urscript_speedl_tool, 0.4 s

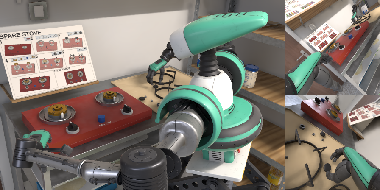R 114 683 1558, -1 100 0, -88 -1 -48, 42, tips 15 18 124, 24 75 125, 6 75 126, -10 40 66, -21 39 60. L -284 608 762, -6 92 39, 13 39 -91, 90, tips 15 6 125, 21 -99 126, 4 -99 125, -12 -100 122, -28 -99 104. Base. Camera 729, 2 44 90, 100 -5 0

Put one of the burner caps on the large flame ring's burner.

speedl(in_tool([0.003, -0.007, 0.056, 0.00, 0.00, 0.00]), a=5) # right
rq_move(144) # right
set_thumb([0.000, 0.000, 0.000]) # right
set_index([0.000, 0.000, 0.000]) # right
set_middle([0.000, 0.000, 0.000]) # right
set_ring([0.000, 0.000, 0.000]) # right
set_little([0.000, 0.000, 0.000]) # right
speedl(in_tool([0.000, 0.000, 0.000, 0.00, 0.00, 0.00]), a=5) # left
rq_move(16) # left
set_thumb([0.000, 0.000, 0.000]) # left
set_index([0.000, 0.000, 0.000]) # left
set_middle([0.000, 0.000, 0.000]) # left
set_ring([0.000, 0.000, 0.000]) # left
set_little([0.000, 0.000, 0.000]) # left
set_base([0.000, 0.000, 0.000])
